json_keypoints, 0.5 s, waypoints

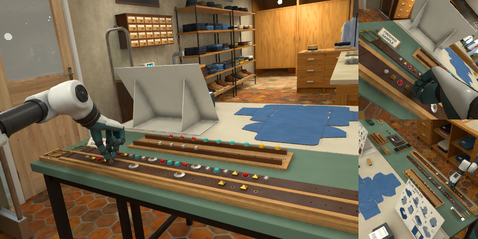R 397 -385 49, 0 0 -100, 100 6 0, 0, tips 15 40 125, 24 52 126, 6 52 126, -10 40 66, -21 39 60. Base. Camera -116 -975 343, 81 52 -27, 52 -85 -10
{"arm": {"points": [397.1, -384.9, 169.2, 387.4, -386.1, 49.2, 407.3, -384.9, 49.2], "thumb": [15.0, 40.0, 124.8], "index": [23.7, 51.7, 125.5], "middle": [6.0, 52.4, 125.7], "ring": [-10.3, 40.0, 66.3], "little": [-21.3, 38.9, 59.8]}, "base": [0.0, 0.0, 0.000]}

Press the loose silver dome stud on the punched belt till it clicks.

{"arm": {"points": [396.4, -384.3, 155.5, 386.7, -385.3, 35.4, 406.7, -384.2, 35.5], "thumb": [15.4, 49.0, 122.2], "index": [22.9, 47.0, 124.1], "middle": [6.0, 47.2, 123.8], "ring": [-10.3, 40.4, 62.0], "little": [-20.5, 40.0, 55.6]}}
